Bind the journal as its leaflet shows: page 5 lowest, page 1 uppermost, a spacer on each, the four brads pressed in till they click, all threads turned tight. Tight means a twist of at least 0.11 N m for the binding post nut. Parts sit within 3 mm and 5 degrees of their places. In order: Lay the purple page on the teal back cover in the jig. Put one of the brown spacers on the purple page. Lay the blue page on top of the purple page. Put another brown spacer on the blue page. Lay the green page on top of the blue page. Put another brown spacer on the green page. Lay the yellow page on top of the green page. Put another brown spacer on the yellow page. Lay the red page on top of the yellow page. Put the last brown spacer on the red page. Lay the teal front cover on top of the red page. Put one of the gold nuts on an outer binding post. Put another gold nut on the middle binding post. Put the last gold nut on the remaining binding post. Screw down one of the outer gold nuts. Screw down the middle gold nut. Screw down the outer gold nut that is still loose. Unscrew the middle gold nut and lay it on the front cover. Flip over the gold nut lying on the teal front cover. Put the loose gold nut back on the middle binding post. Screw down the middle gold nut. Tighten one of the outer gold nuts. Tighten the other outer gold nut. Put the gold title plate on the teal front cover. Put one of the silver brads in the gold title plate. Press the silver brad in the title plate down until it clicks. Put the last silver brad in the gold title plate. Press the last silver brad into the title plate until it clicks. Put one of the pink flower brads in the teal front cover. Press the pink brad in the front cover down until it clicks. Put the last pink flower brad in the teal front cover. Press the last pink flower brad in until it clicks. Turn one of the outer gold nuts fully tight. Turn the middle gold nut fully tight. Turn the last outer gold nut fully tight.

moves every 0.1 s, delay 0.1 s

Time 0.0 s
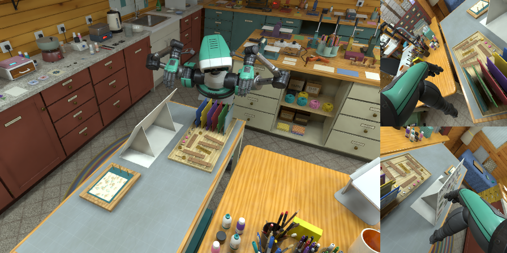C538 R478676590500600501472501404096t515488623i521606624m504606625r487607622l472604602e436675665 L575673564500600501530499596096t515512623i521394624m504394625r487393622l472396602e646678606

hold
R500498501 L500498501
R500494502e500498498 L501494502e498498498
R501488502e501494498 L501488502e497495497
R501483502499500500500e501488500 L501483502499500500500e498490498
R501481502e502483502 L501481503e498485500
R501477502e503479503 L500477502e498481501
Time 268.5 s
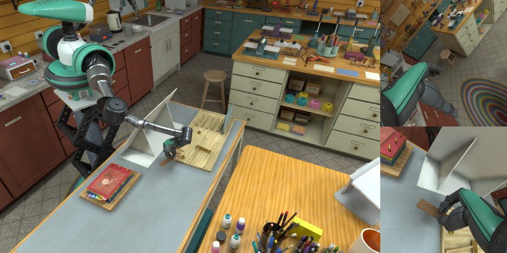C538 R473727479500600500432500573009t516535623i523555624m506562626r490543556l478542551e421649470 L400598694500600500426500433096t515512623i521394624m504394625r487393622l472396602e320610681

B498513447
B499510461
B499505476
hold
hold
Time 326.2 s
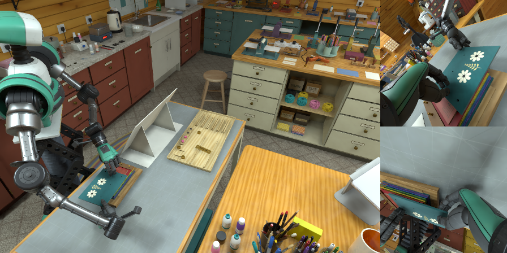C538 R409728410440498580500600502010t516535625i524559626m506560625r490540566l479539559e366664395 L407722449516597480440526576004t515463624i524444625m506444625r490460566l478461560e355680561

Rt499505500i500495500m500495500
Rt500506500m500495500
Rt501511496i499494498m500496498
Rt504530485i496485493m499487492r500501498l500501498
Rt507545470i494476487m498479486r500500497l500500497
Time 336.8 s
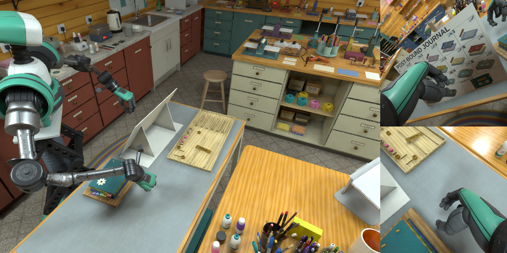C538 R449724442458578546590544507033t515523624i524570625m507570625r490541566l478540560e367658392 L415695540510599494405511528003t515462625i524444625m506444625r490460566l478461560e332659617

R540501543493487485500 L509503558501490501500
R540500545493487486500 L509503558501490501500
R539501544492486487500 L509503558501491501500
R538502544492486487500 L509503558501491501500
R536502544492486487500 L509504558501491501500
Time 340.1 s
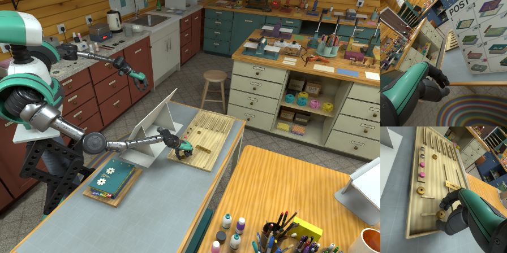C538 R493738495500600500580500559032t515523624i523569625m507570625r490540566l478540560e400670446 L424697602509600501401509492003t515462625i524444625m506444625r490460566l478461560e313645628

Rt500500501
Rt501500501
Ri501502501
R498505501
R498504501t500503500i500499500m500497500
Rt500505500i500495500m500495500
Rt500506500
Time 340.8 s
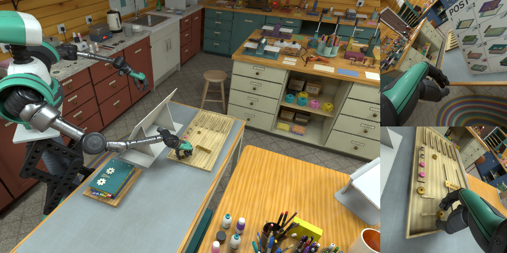C538 R493738495500600500580500559031t515524625i524570625m507570625r490540566l478540560e400670446 L424697602509600501401509492003t515462625i524444625m506444625r490460566l478461560e313645628

Rt500506500i500495500m500495500
Rt500506500i500495500m500495500
Rt501506499i500495500m500495500
Rt501507499i500495500m500495500
Rt501507499i500494500m500495500
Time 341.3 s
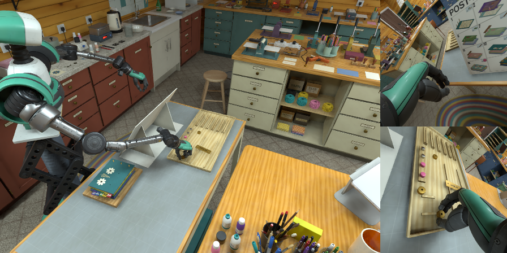C538 R492738495500600500580500559017t515529625i524562626m507561625r490540566l478540560e400670446 L423697602509600501401509492003t515462625i524444625m506444625r490460566l478461560e313645628

Rt500501500i500496500m499500500
Rt501507498i499498499m499498498r500500499
Rt501513496i499497498m500496497r500500497l500500498
Rt502517494i499494497m500493497l501500497
Rt501515496r500500497
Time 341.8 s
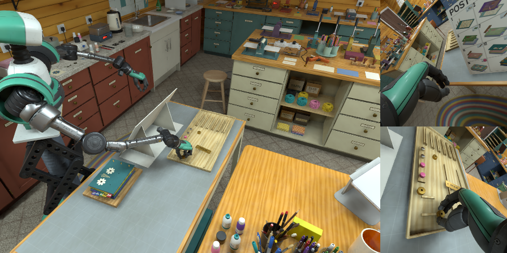C538 R492738495500600500580500559014t515532624i524560625m506560625r490541564l478540559e400670446 L424697602509600501401509492003t515462625i524444625m506444625r490460566l478461560e313645628

Ri499492498r500500497l501501498
Rr500500497l501500498
Rr500500497l500500498
hold
Rr500501497l500500498
R498499501 L501492501
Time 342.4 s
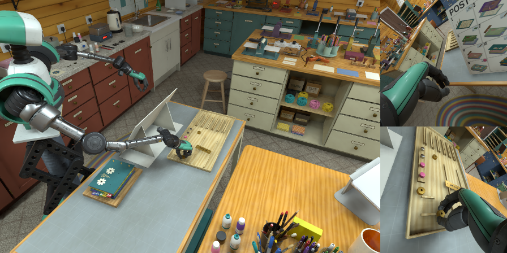C538 R493738495500600500580500559013t515532624i524560626m506560625r490540560l479540555e400670446 L424697602509600501401509492003t515462625i524444625m506444625r490460566l478461560e313645628

R498490501r500501498l500501498 L502473501
R499476501 L502457502
R501462500r499501498l500501498 L501451502
R502452501501499501500 L499452502
R503446501 L500452502
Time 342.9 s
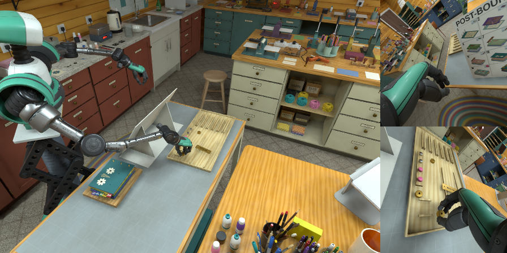C538 R492730495500600500580500559013t515532624i524560626m506560625r490542557l478541552e400670442 L424682602509600501401509492003t515462625i524444625m506444625r490460566l478461560e313641629

R501445501e507484482 L501452502
R499444503499500500500e507484482 L501452501
R498457503e504487486 L501463502499500500500
R499478502 L501482502
R500495501500501500500 L501497502
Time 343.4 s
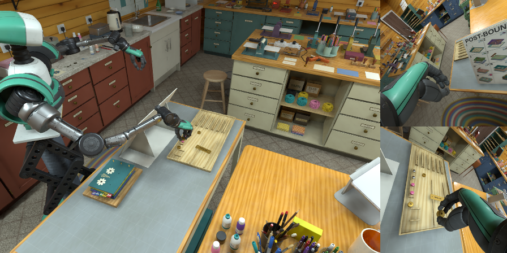C538 R492703495500600500580500560013t515532624i524560626m506560625r490542556l478541551e404663436 L424658602509600501401509493003t515462625i524444625m506444625r490460566l478461560e316637630

hold
hold
hold
hold
B500501498
B500504493
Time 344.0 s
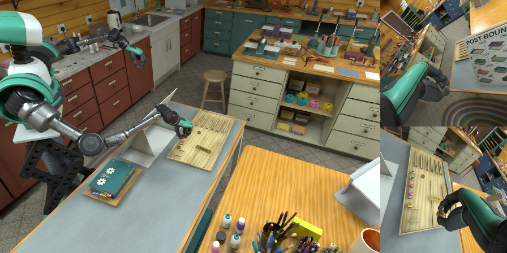C538 R492701495500600500580500559013t515532624i524560626m506560625r490542556l478541551e404663436 L424657602509600501401509492003t515462625i524444625m506444625r490460566l478461560e317636630

B501508485
B502513476
B504517467
B505522459
B506526452
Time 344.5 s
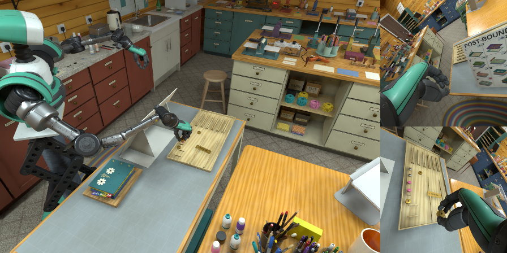C538 R491702489500600500584500554013t515532624i524560626m506560625r490542556l478541551e398663435 L430657600509600500400509499003t515462625i524444625m506444625r490460566l478461560e323636634

R494498501 L493500501500500500500 B506530445
B506532439
B507535432
B508539427
B509544423
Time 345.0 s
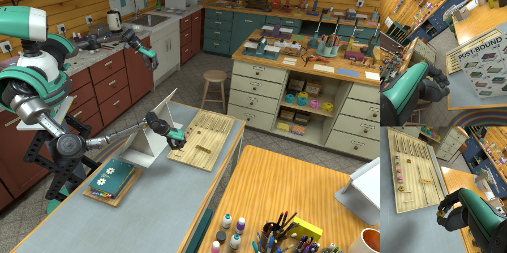C538 R483701471500600500593500537013t515532624i524560626m506560625r490542556l478541551e382663435 L445657592509600499402509518003t515462625i524444625m506444625r490460566l478461560e347636647

B509547419
B511546415
B513545411
B514545410
B513546409
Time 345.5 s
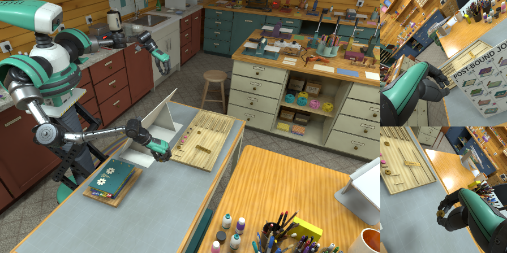C538 R467701450500600500600500509013t515532624i524560626m506560625r490542556l478541551e359663444 L464657577508600496411508545003t515462625i524444625m506444625r490460566l478461560e389637654

Ri498492497m500494498r500501500l500501500 B512547409
B512547410
B512547412
B512545415
B511544418
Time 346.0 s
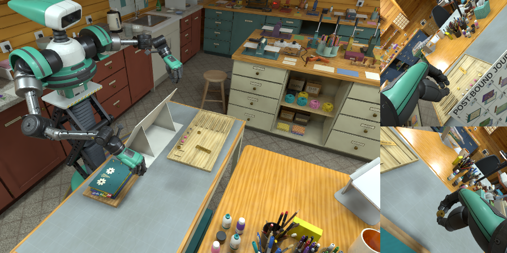C538 R443701432500600500597500478013t515532625i524559625m507560625r490543556l478542551e339663459 L479657553506600494430509570003t515462625i524444625m506444625r490460566l478461560e432637649

B510541422
B509539427
B508536433
B507533439
B507529445
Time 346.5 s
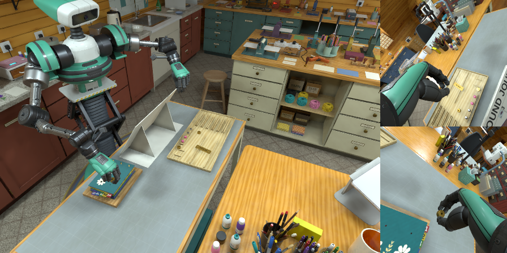C538 R419701423500600500588500453013t515532625i524559625m507560625r490543556l478542551e326663477 L486657530504600493451508587003t515462625i524444625m506444625r490460566l478461560e466637636

B506525452
B505521460
B503517468
B502513477
B501508485
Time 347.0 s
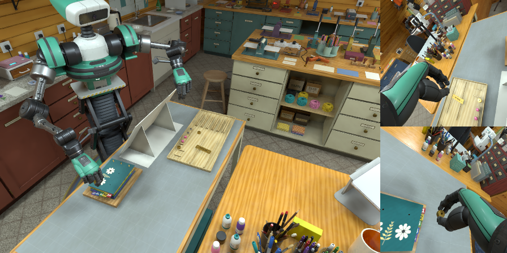C538 R405702420500600500580500440013t515532625i524559625m507560625r490543556l478542551e320663489 L487657516503600492464508593003t515462625i524444625m506444625r490460566l478461560e484637623

hold
hold
hold
hold
hold
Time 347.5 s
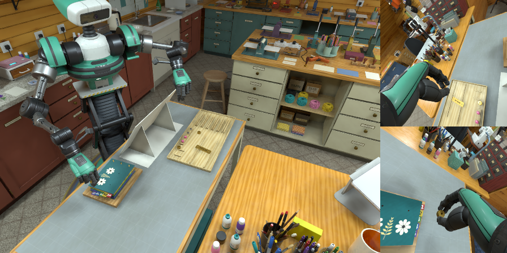C538 R401702420500600500578500437013t515532625i524559625m507560625r490543556l478542551e319663491 L487657513503600492468508594003t515462625i524444625m506444625r490460566l478461560e486637621

hold
R512507516500496500500
R523515532500492500500
R530520542500489500500
R530518541500489500500
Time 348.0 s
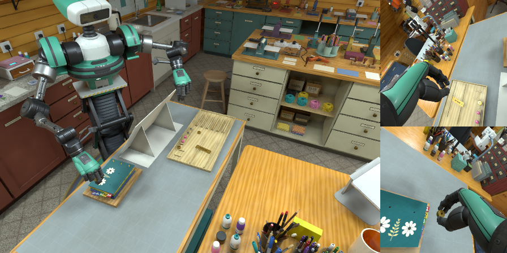C538 R405704426500600500581500441013t515532625i524559625m507560625r490543556l478542551e320665492 L487657513503600492468508594003t515462625i524444625m506444625r490460566l478461560e486637621

R530518541500489500500
R530519542500489500500
R530519541500489500500
R530518541500489500500
R530518541500489500500
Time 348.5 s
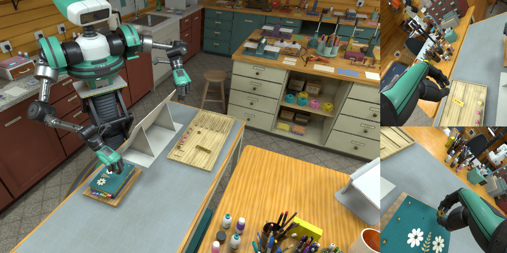C538 R420713447500600500591500458013t515532625i524559625m507560625r490543556l478542551e323671497 L487657513503600492468508594003t515462625i524444625m506444625r490460566l478461560e486637621

R527517539500489500500
R518512525
R507505510500497499500
hold
hold
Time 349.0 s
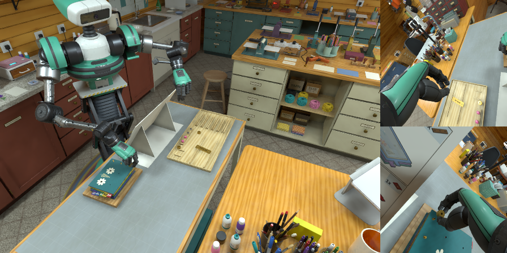C538 R430719462500600499596500471013t515532625i524559625m507560625r490543556l478542551e328675500 L487657513503600492468508594003t515462625i524444625m506444625r490460566l478461560e486637621

hold
hold
hold
R499500499
hold
hold
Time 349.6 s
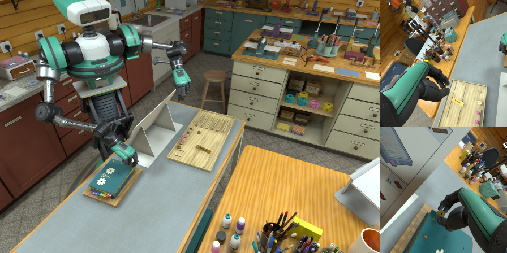C538 R430719462501600499596499471013t515532625i524559625m507560625r490543556l478542551e328675500 L487657513503600492468508594003t515462625i524444625m506444625r490460566l478461560e486637621

hold
R495503505498500500500
R491506510495500500500
R492509509
R496510504
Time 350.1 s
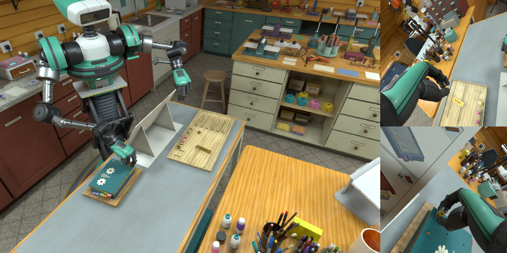C538 R427720464501600495596498471013t515532625i524559625m507560625r490543556l478542551e325676501 L487657513503600492468508594003t515462625i524444625m506444625r490460566l478461560e486637621

R499509500
R500509500500500501500
hold
hold
hold
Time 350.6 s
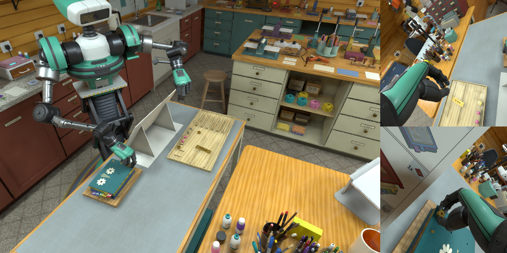C538 R427723465500600495596498471013t515532625i524559625m507560625r490543556l478542551e324677502 L487657513503600492468508594003t515462625i524444625m506444625r490460566l478461560e486637621

hold
Rt501507498i499496499m500497499
R500502499t500501500i500500501m500500501
R500501499t500499500i500501500m500501500
Rt500499500i500502500m500502500
R500501500t500498499i500502499m500502499
R500500500t500498500i500503500m500503500
R500497500t500494500i500507500m500508500r500500503l501498502
R500495500t500495500m500507500r500499504l500499503
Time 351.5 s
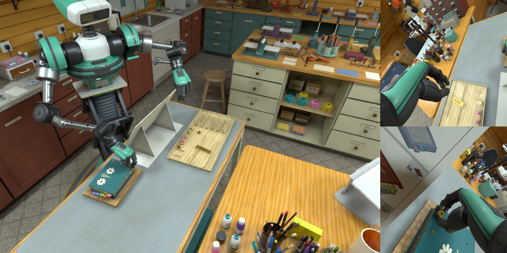C538 R427723464500600495596499471019t515529624i524563625m507563625r490543556l478542551e324677502 L487657513503600492468508594003t515462625i524444625m506444625r490460566l478461560e486637621

R500496500t500497500r500498507l501498505
Rl500499503
Rr500501503
Rr500500502l500500502
Rr500500502
R500496500 L506510503502502503500t500506500i500494500m500495500
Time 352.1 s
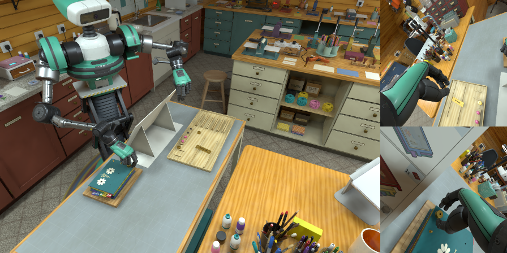C538 R427721464500600495596498471030t514524625i524569626m507569625r490542564l478540556e324676502 L487657513503600492468508594003t515462625i524444625m506444625r490460566l478461560e486637621

R500488500r500499501l501500502 L517527508505504508500t500511500i500489500m500489500
R500486500r500499501 L527541512508506511500t500514500i500486500m500486500
L529546514508507512500
R501499500l500499501 L527547514506508511500
L525547515505508509500m500499500
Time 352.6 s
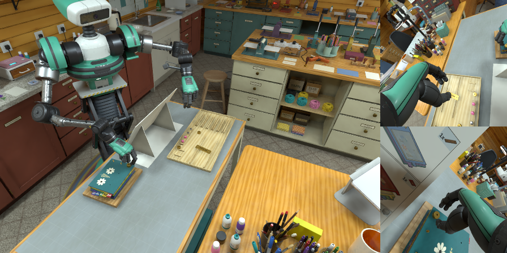C538 R427717464500600495596498471030t514524625i524569626m507569625r490540566l479540559e324675501 L495670518490599501474496597030t515475625i524431625m506431625r490460566l478461560e486639623

L523547517504507507500
L521547519503507505500
L520547521501506503500
L519547522500505500500
L517546524499504498500
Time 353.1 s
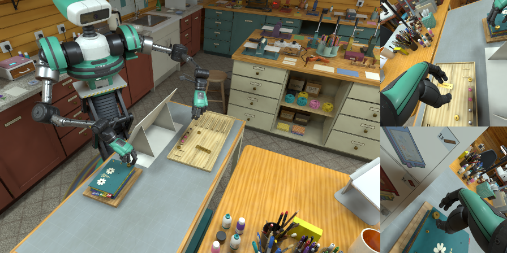C538 R427717464500600495596498471030t514524625i524569626m507569625r490540566l478539560e324675501 L506693526478597509487488599033t515477625i524429625m506429625r490460566l478461560e484645624

L515546525498504496500
L513545527497502494500
L512544528496501491500e496497523
L511543531496499489500
L509543532495498487500
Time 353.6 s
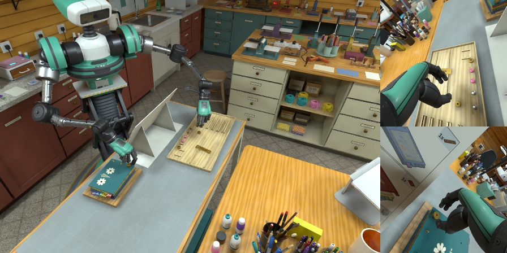C538 R427717464500600495596498471030t514524625i524569626m507569625r490540566l478539560e324675501 L514715539486599506491493599033t515477625i524429625m506429625r490460566l478461560e482647632

L506534526495498489500
L503518514
hold
hold
R500501500
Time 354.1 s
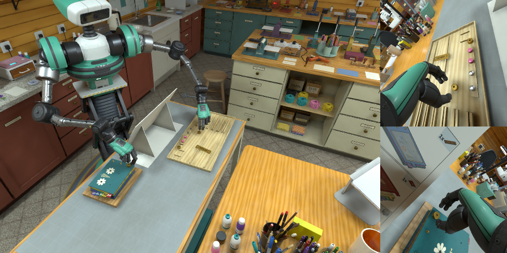C538 R427717464500600495596498471030t514524625i524569626m507569625r490540566l478539560e324675501 L517728549500600500488500599033t515477625i524429625m506429625r490460566l478461560e480646639

hold
L499500500
hold
L499500500
hold
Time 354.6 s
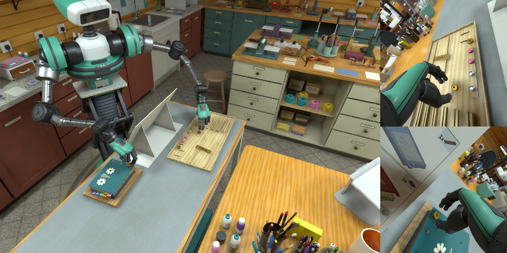C538 R427717465500600495596498471030t514524625i524569626m507569625r490540566l478539560e324675501 L517728549500600500488500599033t515477625i524429625m506429625r490460566l478461560e480646639

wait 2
L497513498
L495524496500500499500
L495527496
L498521497
L499517500
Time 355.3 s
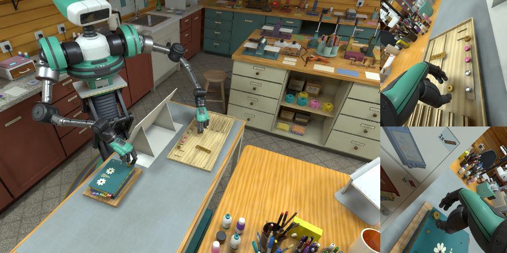C538 R427717464500600495596499471030t514524625i524569626m507569625r490540566l478539560e324675501 L515735547500600500488500599033t515477625i524429625m506429625r490460566l478461560e479650637

L499515501
L500509500
Lt500499500
L500509501
hold
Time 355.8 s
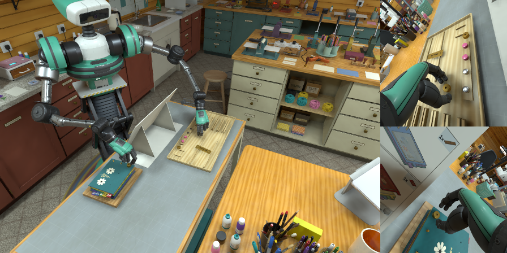C538 R427716465500600495596498471030t514524625i524569626m507569625r490540566l478539560e324675501 L515738547501600500488500599034t515478624i523430625m506429625r490460566l478461560e479652636

Lt500498500
L499508502
L499507502
L499505502t500498500
L498504502i501500501
Lt500494500i500504500m500504500
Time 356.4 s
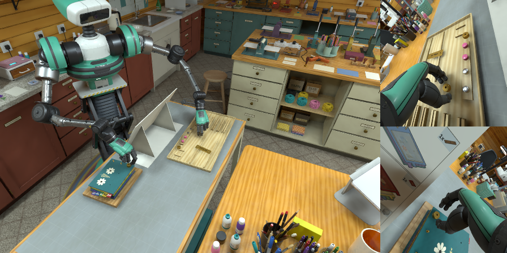C538 R427717465500600495596498471030t514524625i524569626m507569625r490540566l478539560e324675501 L515738547501600500488500599033t515477624i523429625m506429625r490460566l478461560e479652636

Li500505500
Lt500495500i500506500m500505500
L499504501t501495500i500505500m500505500
Lt501495500i500505500m500505500
Lt501495500i500506500m500505500
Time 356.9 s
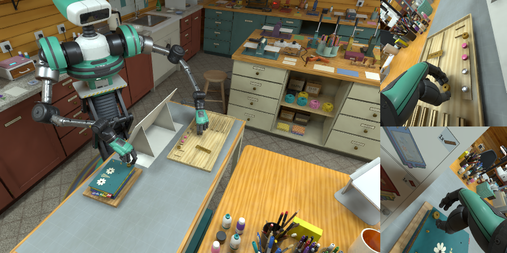C538 R427716465500600495596498471030t514524625i524569626m507569625r490540566l478539560e324675501 L515738547501600499488501599021t515471625i524434626m506436625r490460566l478461560e479652637

Lt500494500i500506500m500505500
Lt500494499i500506499m500502500
Lt500499500i500507500m500499500
Lt501494498i500503499m500503499
Lt501488497i499504498m500506498r500500498l501500498
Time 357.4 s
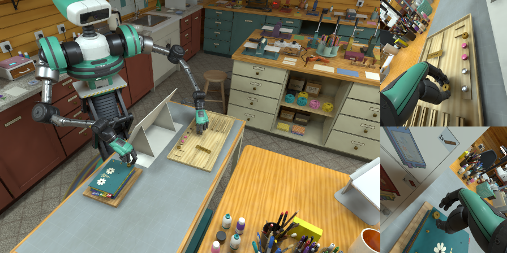C538 R427716465500600495596498471030t514524625i524569626m507569625r490540566l478539560e324675501 L514738547501600500488500599015t514470625i524441626m507438626r490460566l478461560e479651637

Lt502482494i498505497m499507497r500500497
Lt502482495i498507498l501500497
Lm499507497r500500497
Lr500500497l500500498
Ll500500498
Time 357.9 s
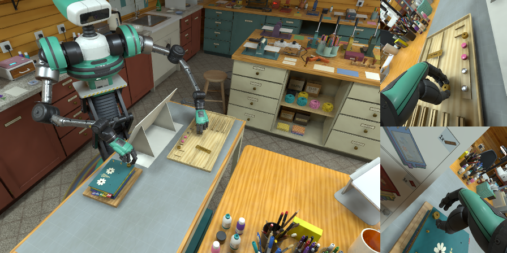C538 R427716465500600495596498471030t514524625i524569626m507569625r490540566l478539560e324675501 L514738548501600500488500599013t514468625i523441626m506440625r490460562l479460557e479651637

Lr500500497l500500498
R500499500 L500502500
R501485500 L500494500r500500497l500499498
R501470499 L501483500
R501460499e500486488 L504466499500500501500i499508497r499499498l500499498
R499459500 L506455500501501502500
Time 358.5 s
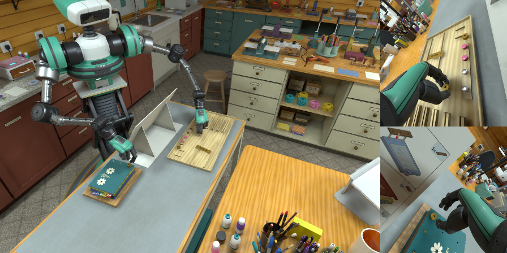C538 R427711464500600495596498471030t514524625i524569626m507569625r490540566l478539560e324674499 L514735548500600500488500599013t515468625i524441626m506440625r491460558l479460553e479650638

R499458500 L507448500502502504500
R500462500 L506446500502502504500r500499499l500499499
R501476500 L499445499500500501500
L492448499498498496500
L491466500498498496500r500498499
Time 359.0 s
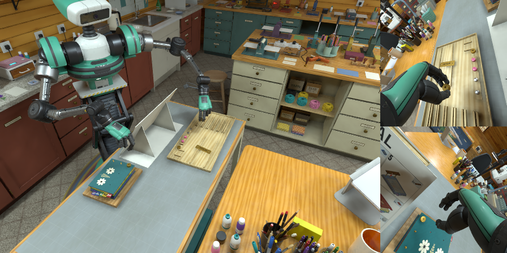C538 R427693464500600495596498471030t514524625i524569626m507569625r490540566l478539560e325668495 L517713548496600502491498600013t515468625i524441626m506440625r490459557l478458552e481639642

L495486500
hold
hold
hold
hold
